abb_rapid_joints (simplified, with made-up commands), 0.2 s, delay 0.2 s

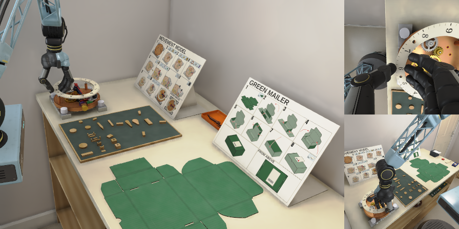R joints -42 32 29 113 -19 38 70, 298 556 105, -5 5 -100, 98 20 -4, 17, tips 0 -24 175, 30 23 178, 0 16 178, -30 22 178. Torso joints 524. Base. Camera 290 -1027 804, 29 83 -47, 95 -31 5
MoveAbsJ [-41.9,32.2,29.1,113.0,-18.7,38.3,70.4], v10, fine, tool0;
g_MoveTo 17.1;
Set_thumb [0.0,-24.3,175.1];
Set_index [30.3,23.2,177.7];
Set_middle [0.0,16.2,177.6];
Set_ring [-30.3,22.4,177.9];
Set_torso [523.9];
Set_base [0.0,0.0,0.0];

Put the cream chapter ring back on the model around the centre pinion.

MoveAbsJ [-42.8,32.4,28.4,112.9,-19.4,38.3,71.2], v20, fine, tool0;
g_MoveTo 2.3;
Set_thumb [0.0,5.2,161.4];
Set_index [30.3,6.5,171.8];
Set_middle [0.0,-1.7,169.8];
Set_ring [-30.3,5.1,171.9];
Set_base [0.1,0.2,0.0];
